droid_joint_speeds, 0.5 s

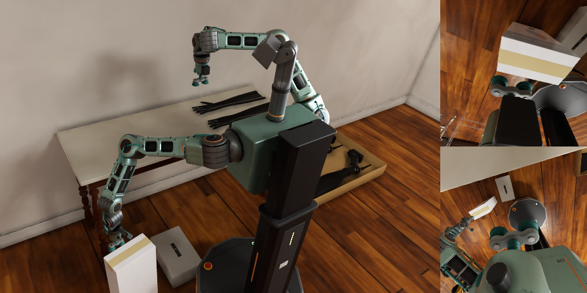R joints 149 -14 63 71 71 -67 -7, 450 89 1203, 0 0 -100, 0 -100 0, 40. L joints 76 32 -28 80 -34 4 -15, 296 584 565, -1 1 -100, 21 -98 -1, 40. Torso joints 647. Camera -766 832 1942, 65 -47 -60, -54 -84 8

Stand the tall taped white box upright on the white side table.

[0.00, 0.00, 0.00, -0.01, 0.00, 0.00, 0.00, 0.00, -0.13, 0.01, 0.09, -0.16, 0.03, -0.02, 0.06, 0.00, 0.000]
